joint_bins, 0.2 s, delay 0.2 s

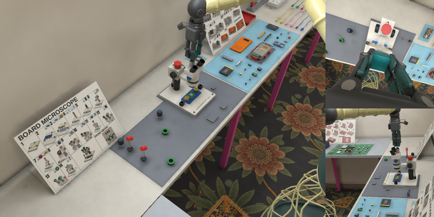R joints 135 51 44 92 -65 -82 56, 773 -423 305, 1 -1 -100, -47 -88 0, 37. Torso joints 577. Camera 677 793 1204, 13 -67 -73, -98 -20 0

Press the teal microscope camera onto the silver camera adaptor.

127 129 128 129 128 129 128 63 128
